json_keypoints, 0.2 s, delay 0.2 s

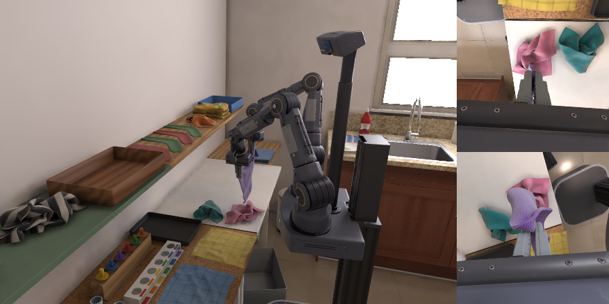R 348 -331 1091, 0 0 -100, -93 36 0, 6. L 385 -150 1032, -3 -21 -98, 99 -17 0, 3. Base. Camera 178 1324 1670, 17 -93 -33, -98 -18 1
{"right": {"points": [347.8, -330.9, 1210.8, 359.9, -335.7, 1090.8, 335.3, -326.2, 1090.9]}, "left": {"points": [388.5, -124.6, 1149.7, 395.9, -151.8, 1032.5, 373.2, -147.8, 1032.4]}, "base": [0.0, 0.0, 0.000]}

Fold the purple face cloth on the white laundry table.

{"right": {"points": [333.8, -341.2, 1187.5, 346.4, -342.4, 1067.5, 320.1, -339.8, 1067.6]}, "left": {"points": [370.0, -156.5, 1175.8, 381.1, -154.9, 1055.9, 361.4, -151.0, 1055.8]}, "base": [-0.2, 0.2, 0.000]}
